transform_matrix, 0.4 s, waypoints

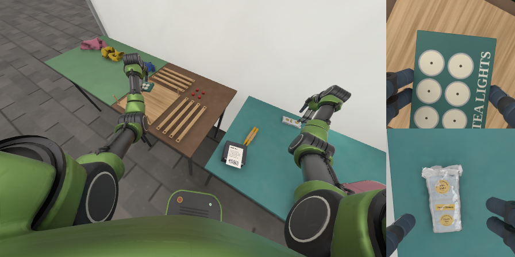R 696 -608 893, -4 -1 -100, -95 30 4, 76, tips 0 -47 146, 12 45 146, -12 46 147. L 772 446 955, 3 24 -97, 100 -9 0, 75, tips 0 47 146, 12 -45 147, -12 -45 147. Base. Camera 104 9 1549, 52 7 -85, 14 -99 0
right matrix: -0.297 -0.954 -0.040 0.696 -0.955 0.298 -0.009 -0.608 0.020 0.035 -0.999 0.893; gripper: 0.076; thumb: 0.000 -0.047 0.146; index: 0.012 0.045 0.146; middle: -0.012 0.046 0.147
left matrix: 0.087 0.996 0.025 0.772 0.967 -0.091 0.237 0.446 0.239 0.003 -0.971 0.955; gripper: 0.075; thumb: 0.000 0.047 0.146; index: 0.012 -0.045 0.147; middle: -0.012 -0.045 0.147
base: 0.000 0.000 0.000

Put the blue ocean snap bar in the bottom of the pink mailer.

right matrix: -0.329 -0.944 0.000 0.706 -0.944 0.329 -0.008 -0.599 0.007 -0.002 -1.000 0.883; gripper: 0.075; middle: -0.012 0.046 0.146
left matrix: 0.087 0.996 0.025 0.772 0.967 -0.091 0.238 0.446 0.239 0.003 -0.971 0.955; gripper: 0.060; thumb: 0.000 0.038 0.145; index: 0.012 -0.038 0.147; middle: -0.012 -0.036 0.147
